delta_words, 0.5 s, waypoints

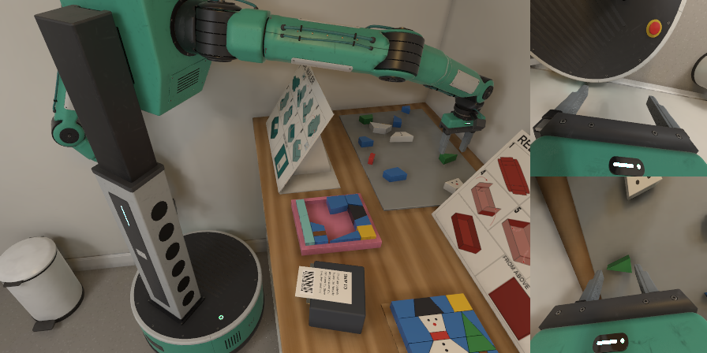R 567 676 928, -1 100 -1, -99 -1 -12, 59. L -520 1126 1123, 0 100 -1, -99 0 -11, 110. Base. Camera 1593, -3 63 77, 100 5 0

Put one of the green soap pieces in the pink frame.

R left 1 near 2 L right 0 B500500500
